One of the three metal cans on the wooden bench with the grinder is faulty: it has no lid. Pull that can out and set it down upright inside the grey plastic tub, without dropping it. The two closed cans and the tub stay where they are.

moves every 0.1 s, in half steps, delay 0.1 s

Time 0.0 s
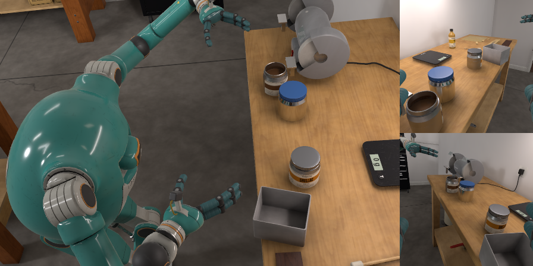C548 R479702394548517586587482455126t500425646i512574647m488574647e425762340 L498707551546517413411504454126t500575645i512426647m488426647e409737588

hold
L501500497
L506504490503500505500
L513512479505500513500e512492500
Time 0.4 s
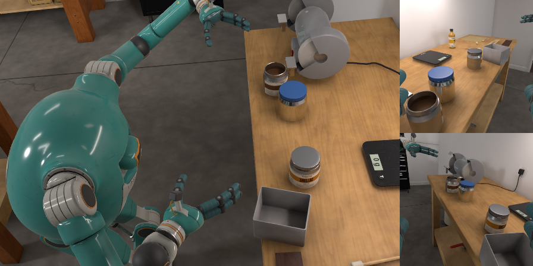C548 R479702394548517586587482455126t500425646i512574647m488574647e425762340 L498707551546517413411504454126t500575645i512426647m488426647e409737588

L523518467509498520500e525486500
L530524456513496527500e531482499
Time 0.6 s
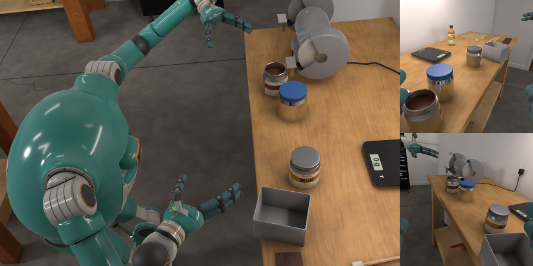C548 R479702394548517586587482455126t500425646i512574647m488574647e425762340 L500709549545521413411501454126t500575645i512426647m488426647e410735588

L535530448517492534500e538472499
L538536445520488537500e540468498
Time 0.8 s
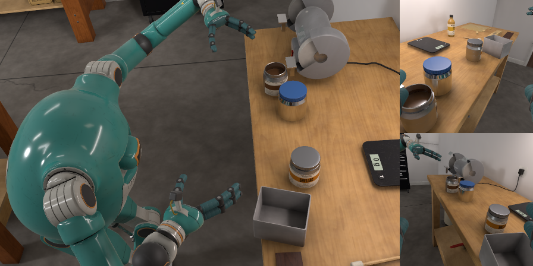C548 R479702394548517586587482455126t500425646i512574647m488574647e425762340 L503711544543529415412494453126t500575645i512426647m488426647e414734588

L537538447525482536500e540460498
L536538454528476537500e540454498
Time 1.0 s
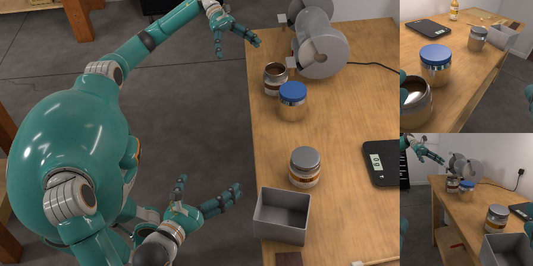C548 R479703394548517586587482455126t500425646i512574647m488574647e425762340 L507716538542542419415486449126t500575645i512426647m488426647e418730588

L537536463528468535500e537448497
L535532473529462527500e535444497
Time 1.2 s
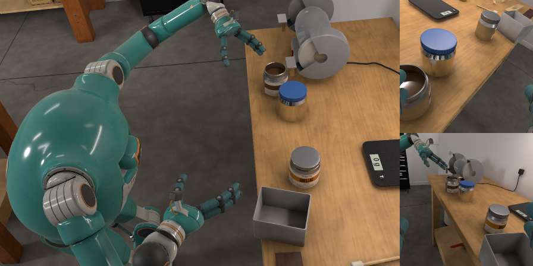C548 R479703394548517586587482455126t500425646i512574647m488574647e425762340 L511720533541556428422480440126t500575645i512426647m488426647e423725588

L533526486528458521500e526446497
L530522500525456516500e525446495
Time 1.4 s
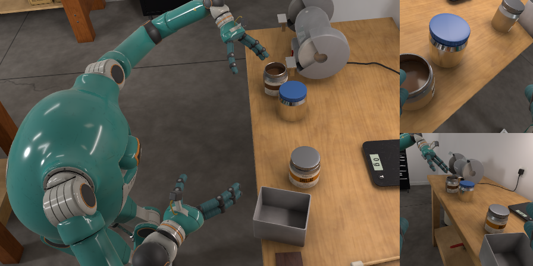C548 R479702394548517586587482455126t500425646i512574647m488574647e425762340 L515724530544568441434480428126t500575645i512426647m488426647e427719587

L528512509523454508500e516446496
L525508516520454503500e510450497
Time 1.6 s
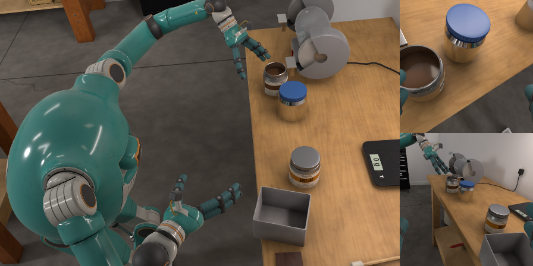C548 R479703394548517586587482455126t500425646i512574647m488574647e425762340 L518727531548576456448484416126t500575645i512426647m488426647e429713587

L521498521517458497500e505450497
L517500522511464496500e502464499
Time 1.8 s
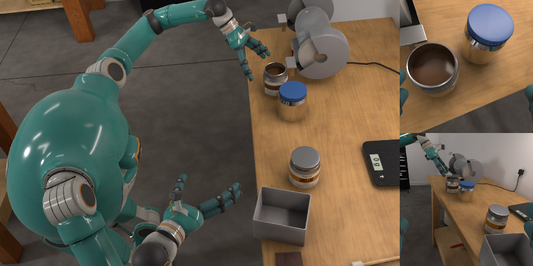C548 R479702394548517586587482455126t500425646i512574647m488574647e425762340 L521727533554579471463491408126t500575645i512426647m488426647e430708587

L514490522508468493500e499466498
L509494520506474494500e497474499
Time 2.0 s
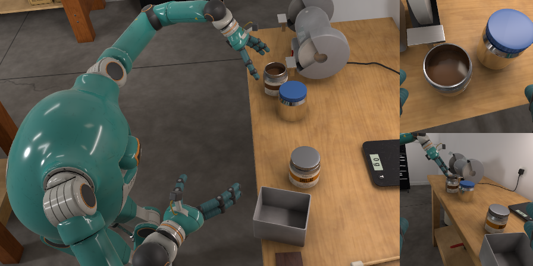C548 R479703394548517586587482455126t500425646i512574647m488574647e425762340 L523727535558579482476496403126t500575645i512426647m488426647e431704586

L506488515505482493500e496478500
L502502508503490496500e497490502
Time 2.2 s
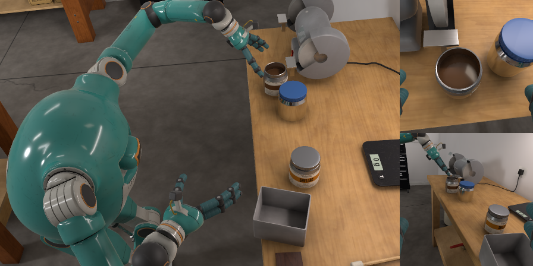C548 R479702394548517586587482455126t500425646i512574647m488574647e425762340 L525726538562578490486499401126t500575645i512426647m488426647e430700586

L502496503501496497500
hold
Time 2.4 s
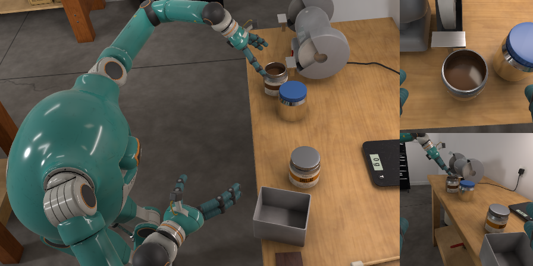C548 R479703394548517586587482455126t500425646i512574647m488574647e425762340 L525726539563577494490500400126t500575645i512426647m488426647e430699586

L500502500
hold
Lt500497500i500503500m500503500
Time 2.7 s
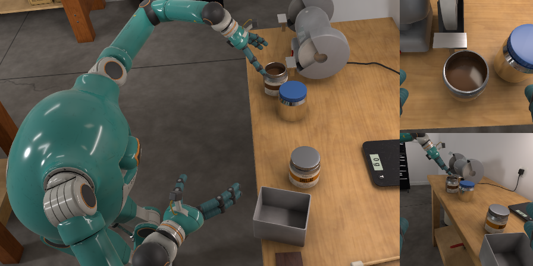C548 R479702394548517586587482455126t500425646i512574647m488574647e425762340 L525726539563577494491500400126t500575645i512426647m488426647e430699586

L504508500t500495500i500505500m500505500
L511516499t500495500i500505500m500505500
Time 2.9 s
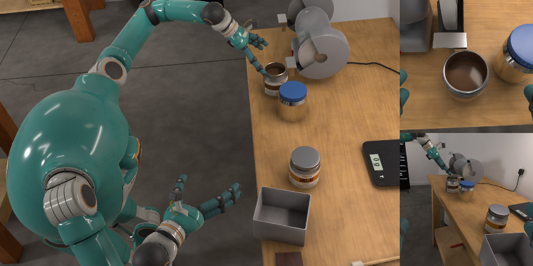C548 R479703394548517586587482455126t500425646i512574647m488574647e425762340 L525726539564577494491500400126t500573646i512428647m488428647e430699586

L520530498t500496500i500504500m500504500
L527538499t500496500i500504500m500504500
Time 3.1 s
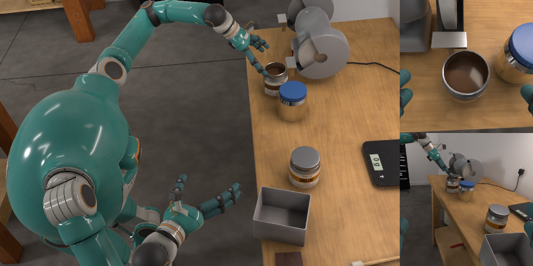C548 R479703394548517586587482455126t500425646i512574647m488574647e425762340 L527728539563577494491500400121t500570646i512432647m488432647e431700586

L530544500i500504500m500504500
L529546498t500497500i500504500m500504500
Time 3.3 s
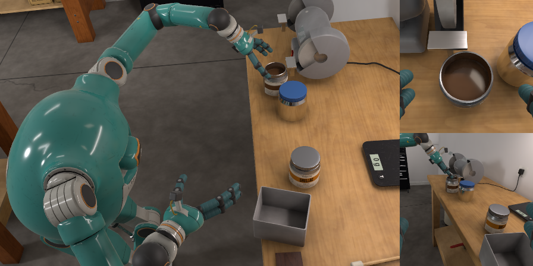C548 R479703394548517586587482455126t500425646i512574647m488574647e425762340 L530733539563577494491500400116t500567646i512434647m488434647e433703585

L524538498t500497500i500504500m500504500
L518526499t500497500i500504500m500504500
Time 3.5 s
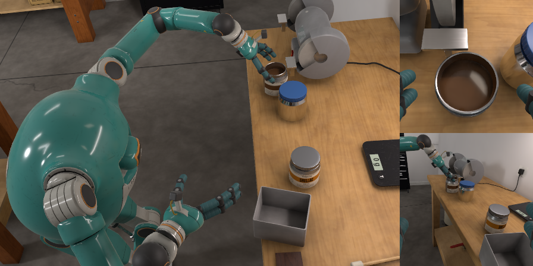C548 R479703394548517586587482455126t500425646i512574647m488574647e425762340 L533738539563577494491500400112t500565646i512437647m488437647e435706584

L511512499t500497500i500504500m500504500
L503504498t500497500i500504500m500504500
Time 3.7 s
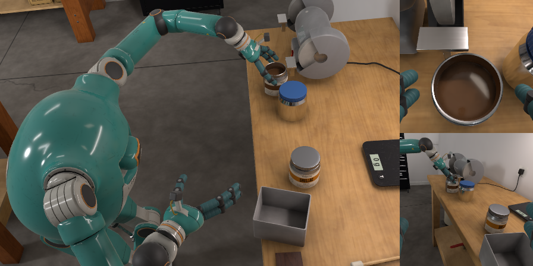C548 R479703394548517586587482455126t500425646i512574647m488574647e425762340 L534740538563577494491500400107t500563646i512439647m488439647e436708584

Lt500497500i500504500m500504500
Lt500497500i500504500m500504500
